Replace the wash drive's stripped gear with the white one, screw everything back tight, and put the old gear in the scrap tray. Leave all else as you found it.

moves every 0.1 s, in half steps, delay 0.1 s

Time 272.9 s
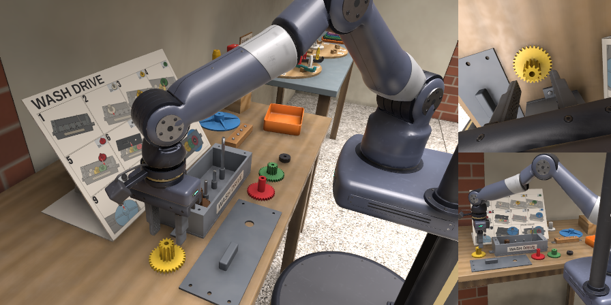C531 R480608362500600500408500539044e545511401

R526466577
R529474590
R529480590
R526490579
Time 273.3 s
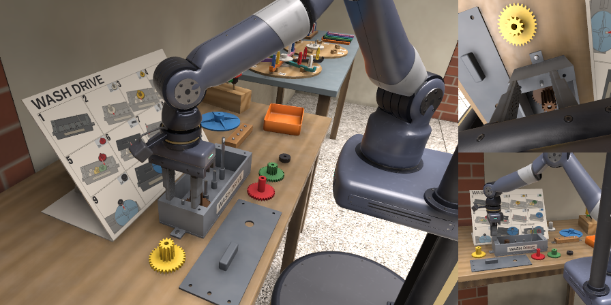C531 R485602380500600500408500539044e551499411

R521504563
R516518547
R510530531
R505542516
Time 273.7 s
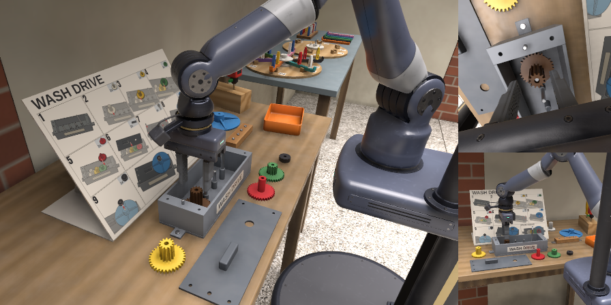C531 R488605391500600500408500539044e552497416

R504542508
R502532502
R502518500
R502506500
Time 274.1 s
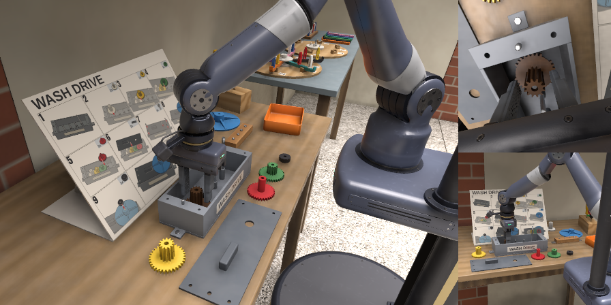C531 R489613391500600500408500539044e549500415

hold
hold
hold
R502498502500500500460
R502498502500500500460
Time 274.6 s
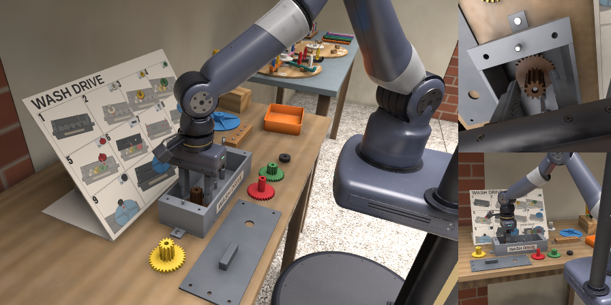C531 R489613391500600500408500539038e549500415

R502498502500500500463
hold
hold
hold
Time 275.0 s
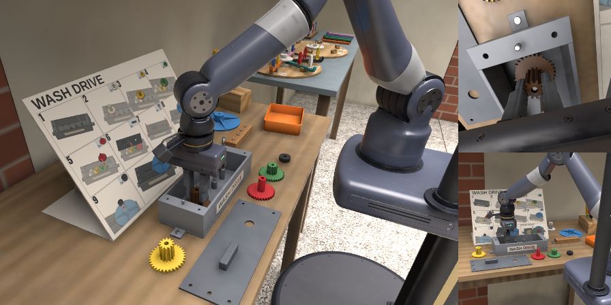C531 R489613391500600500408500539022e549500415

R500490500
R500476500
R502460502
R502448502
R500442500
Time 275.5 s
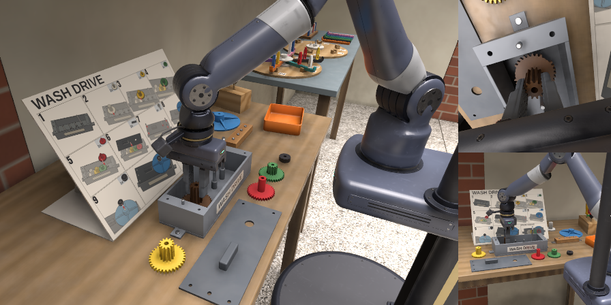C531 R489607392500600500408500539022e552497416

R500436500
R504436504
R513436511
R525444521
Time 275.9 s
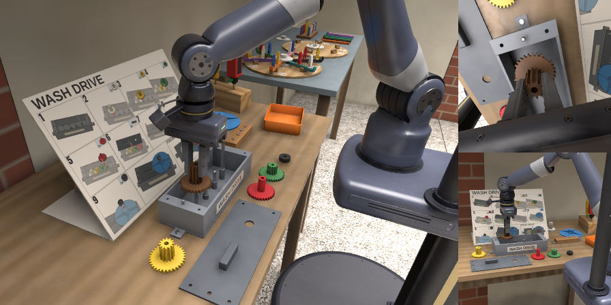C531 R489593392500600500408500539022e558491419

R538456532
R552472547
R567488563
R576502580
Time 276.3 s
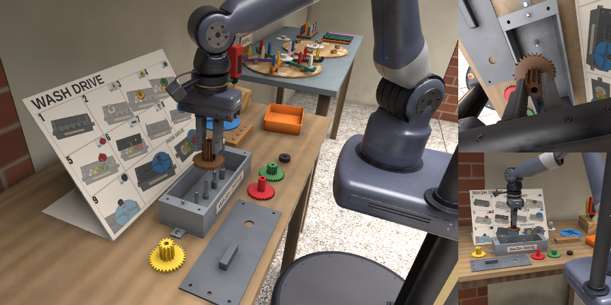C531 R498586400500600500408500539022e570483425

R576512590
R571518598
R563520603
R555522609
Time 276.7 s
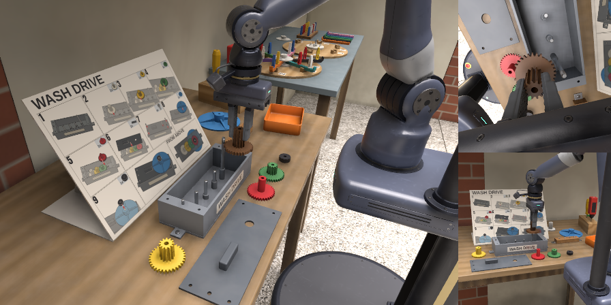C531 R514589420500600500408500539022e581478433

R542526612
R533532604
R524542587
R517552569
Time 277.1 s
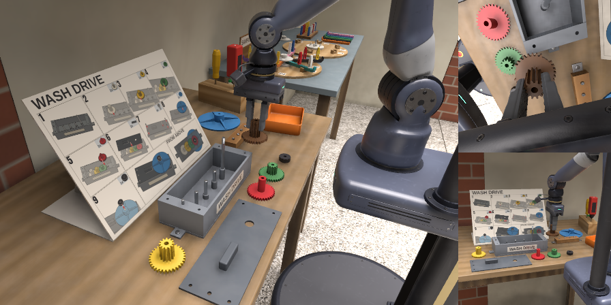C531 R522595443500600499408500539022e582478440

R510558547
R505554524
R503544510
R502528502
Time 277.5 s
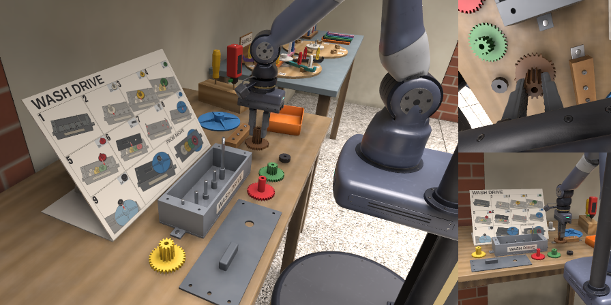C531 R524607452500600500408500539022e573481444

R500512500
hold
hold
hold
R502510502
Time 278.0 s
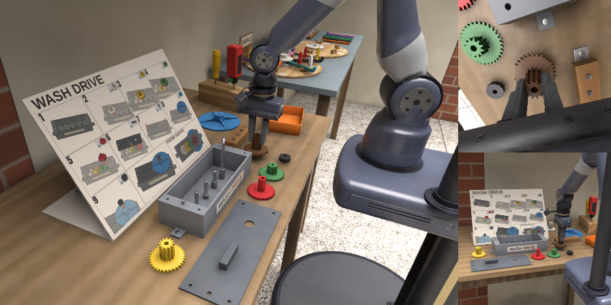C531 R524610452500600500408500539022e572482444

R502520502
R502522500
R502516500
R502512500
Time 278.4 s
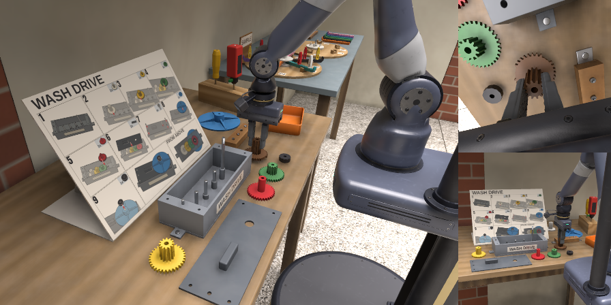C531 R524614452500600500408500539022e568484445

R500508500
R502504500
hold
hold
R502502502500500500522
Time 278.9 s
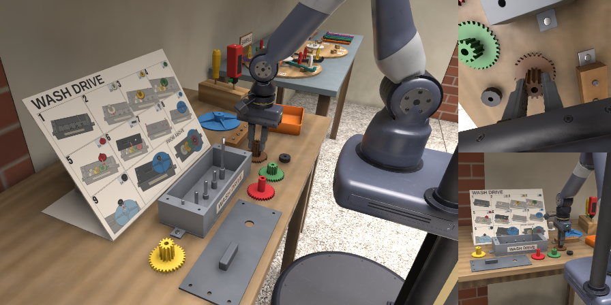C531 R524616452500600500408500539022e567484445

hold
hold
hold
hold
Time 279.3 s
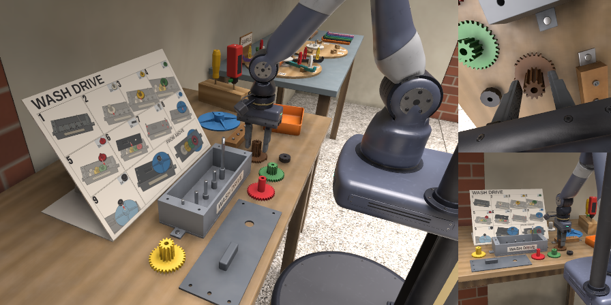C531 R524616452500600500408500539044e567484445

hold
R500486500
R500466500
R498452506
R491444516
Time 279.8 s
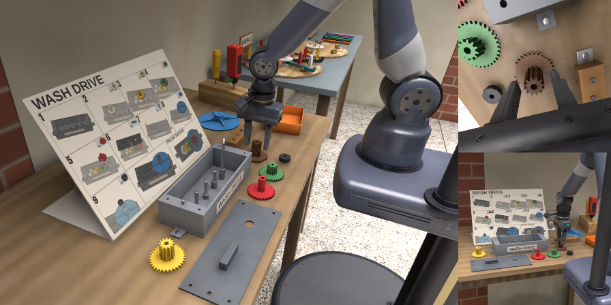C531 R524611452500600500408500539044e572482444

R478448529
R464460546
R447476563
R432492579
